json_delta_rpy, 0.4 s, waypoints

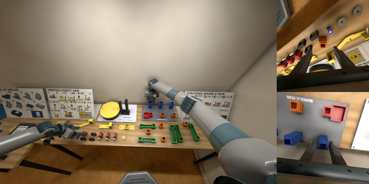R 735 -166 76, 0 0 -100, 10 100 0, 45. L 486 427 81, 35 -23 -91, 54 84 0, 77. Base. Camera 139 -3 813, 72 -5 -69, -6 -100 0

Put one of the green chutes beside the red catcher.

{"right": {"position": {"x": -34.3, "y": 9.1, "z": 84.7}, "rotation": {"roll": 0.3, "pitch": 0.1, "yaw": 13.9}}, "left": {"position": {"x": -0.2, "y": 0.0, "z": 0.1}}, "base": {"forward": 0.0, "left": -0.1, "turn_left": 0.0}}
